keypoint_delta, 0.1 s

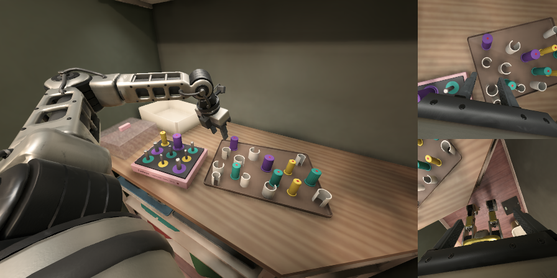R 283 165 23, 0 100 0, 72 0 -70, 110. L 40 275 449, 30 91 30, 69 1 -72, 46. Base. Head 44 34. Camera 435, 0 56 83, 100 0 0

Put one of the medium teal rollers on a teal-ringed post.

R500500500500500500500500500 L550505486497502495497503495 B500500500
